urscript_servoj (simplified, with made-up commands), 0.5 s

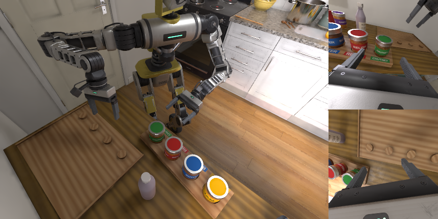R joints 103 107 -95 139 -100 86 77, 294 -392 169, 29 -8 -96, -68 -71 -15, 98. L joints 23 26 -54 117 -125 34 -20, 364 -97 108, 27 -93 -26, -96 -28 1, 101. Torso joints 343. Base. Camera 752 -356 674, -58 29 -76, 41 91 4
right: servoj([1.7892, 1.8709, -1.6546, 2.4298, -1.7372, 1.4961, 1.3423])
right: rq_move(28)
left: servoj([0.3951, 0.4538, -0.9446, 2.0414, -2.1819, 0.5908, -0.3424])
left: rq_move(21)
set_torso([0.343])
set_base([0.000, 0.000, 0.0000])

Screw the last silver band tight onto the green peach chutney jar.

right: servoj([1.7893, 1.8706, -1.6542, 2.4304, -1.7375, 1.4970, 1.3432])
left: servoj([0.3966, 0.4956, -0.9154, 2.1046, -2.1649, 0.6191, -0.3150])
set_base([0.000, 0.000, 0.0003])
